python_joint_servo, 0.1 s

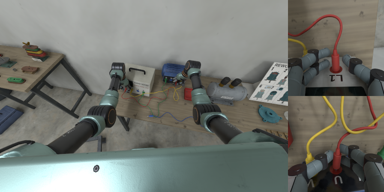R joints 36 11 60 17 -85 -86, 649 -305 67, 21 12 -97, 15 98 16, 7, tips 0 -12 145, 12 11 147, -12 14 147. L joints 39 -12 54 -9 -93 -107, 614 124 58, 2 -1 -100, 40 92 0, 21, tips 0 19 145, 12 -18 146, -12 -19 146. Torso joints 734. Base. Camera 124 -5 721, 54 -3 -84, -5 -100 0
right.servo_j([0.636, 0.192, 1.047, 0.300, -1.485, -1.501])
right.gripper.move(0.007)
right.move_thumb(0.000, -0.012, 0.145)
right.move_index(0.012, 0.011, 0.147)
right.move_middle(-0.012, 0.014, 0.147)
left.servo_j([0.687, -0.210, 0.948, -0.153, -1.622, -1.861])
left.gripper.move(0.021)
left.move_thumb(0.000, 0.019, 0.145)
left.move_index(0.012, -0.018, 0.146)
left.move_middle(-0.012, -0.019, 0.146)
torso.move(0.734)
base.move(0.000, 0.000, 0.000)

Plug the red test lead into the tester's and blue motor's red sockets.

right.servo_j([0.638, 0.192, 1.044, 0.301, -1.484, -1.502])
right.gripper.move(0.000)
right.move_thumb(0.000, 0.005, 0.137)
right.move_index(0.012, -0.001, 0.142)
right.move_middle(-0.012, -0.001, 0.141)
left.servo_j([0.692, -0.209, 0.939, -0.151, -1.622, -1.860])
left.move_thumb(0.000, 0.020, 0.145)
left.move_index(0.012, -0.018, 0.147)
left.move_middle(-0.012, -0.018, 0.147)
